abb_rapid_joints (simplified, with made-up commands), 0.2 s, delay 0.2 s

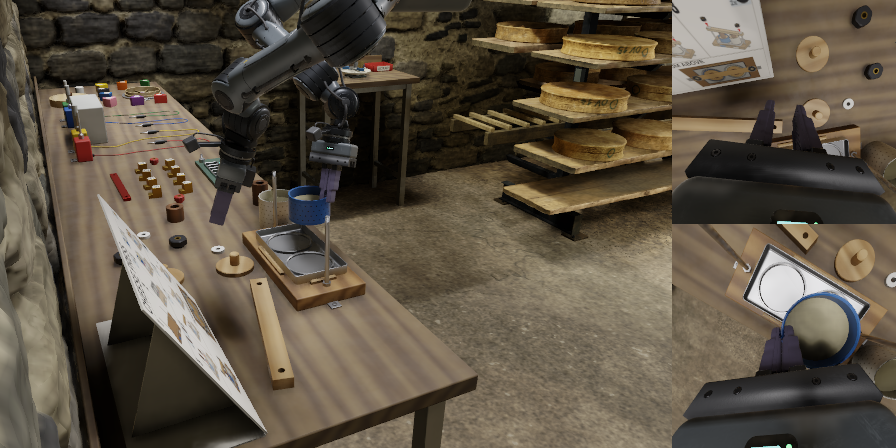R joints 54 1 -117 103 -50 -54 -57, 201 101 165, 20 27 -94, 81 -59 0, 5. L joints 58 45 -97 102 -47 -40 -53, 446 200 184, 32 -3 -95, -9 -100 0, 28. Torso joints 732. Base. Camera 457 1302 653, -20 -89 -41, -98 22 1
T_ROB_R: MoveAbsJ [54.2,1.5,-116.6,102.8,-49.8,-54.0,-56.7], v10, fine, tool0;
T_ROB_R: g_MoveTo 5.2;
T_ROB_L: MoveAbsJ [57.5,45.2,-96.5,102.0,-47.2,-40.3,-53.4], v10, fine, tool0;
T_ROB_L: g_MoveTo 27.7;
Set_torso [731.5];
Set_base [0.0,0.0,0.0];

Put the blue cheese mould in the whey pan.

T_ROB_R: MoveAbsJ [54.2,-10.1,-116.7,87.2,-46.7,-43.9,-68.4], v400, fine, tool0;
T_ROB_R: g_MoveTo 0.0;
T_ROB_L: MoveAbsJ [57.5,45.2,-96.5,102.0,-47.1,-40.3,-53.4], v10, fine, tool0;
